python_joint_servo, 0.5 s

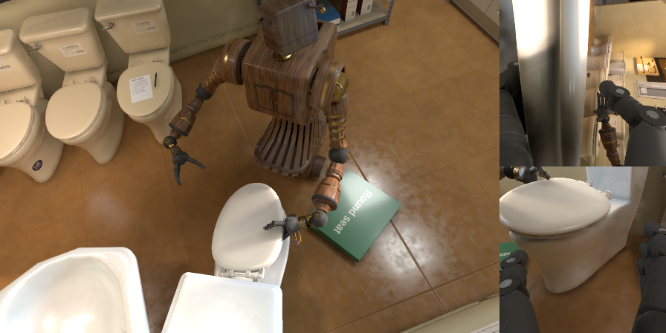R joints -4 39 72 133 -71 -19, 512 -348 490, 52 85 -7, 86 -51 3, 126, tips 0 -75 145, 23 74 147, 0 74 147, -23 74 147. L joints 12 16 81 87 -63 93, 636 168 514, 51 -82 -25, 0 -29 96, 58, tips 0 29 145, 23 -47 146, 0 -47 147, -23 -46 146. Torso joints 402. Camera 1054 462 2027, -39 -30 -87, -43 90 -12
right.servo_j([-0.062, 0.677, 1.250, 2.321, -1.231, -0.333])
right.gripper.move(0.126)
right.move_thumb(0.000, -0.075, 0.145)
right.move_index(0.023, 0.074, 0.147)
right.move_middle(0.000, 0.074, 0.147)
right.move_ring(-0.023, 0.074, 0.147)
left.servo_j([0.217, 0.279, 1.406, 1.524, -1.097, 1.622])
left.gripper.move(0.058)
left.move_thumb(0.000, 0.029, 0.145)
left.move_index(0.023, -0.047, 0.146)
left.move_middle(0.000, -0.047, 0.147)
left.move_ring(-0.023, -0.046, 0.146)
torso.move(0.402)

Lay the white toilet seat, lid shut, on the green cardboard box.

right.servo_j([-0.063, 0.677, 1.250, 2.323, -1.231, -0.334])
left.servo_j([0.220, 0.278, 1.433, 1.485, -1.104, 1.664])
left.gripper.move(0.049)
left.move_thumb(0.000, 0.019, 0.145)
left.move_index(0.023, -0.048, 0.146)
left.move_middle(0.000, -0.046, 0.147)
